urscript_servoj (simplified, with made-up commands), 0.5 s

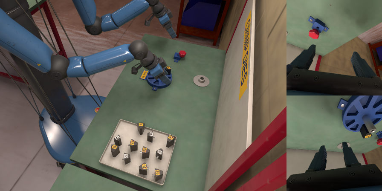R joints -37 24 80 2 -70 -3, 573 170 120, 43 37 -82, -65 76 0, 43. L joints 37 3 115 0 -86 0, 457 500 145, 42 32 -85, -60 80 0, 94. Torso joints 622. Camera 788 -462 800, -30 56 -78, 88 47 0
right: servoj([-0.6516, 0.4190, 1.4038, 0.0361, -1.2146, -0.0566])
right: rq_move(139)
left: servoj([0.6454, 0.0559, 2.0112, -0.0013, -1.5086, 0.0004])
left: rq_move(0)
set_torso([0.622])

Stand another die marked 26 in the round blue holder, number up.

right: servoj([-0.3655, 0.4096, 1.3766, 0.3093, -1.2439, -0.5149])
left: servoj([0.6449, 0.0560, 2.0108, -0.0022, -1.5085, 0.0010])
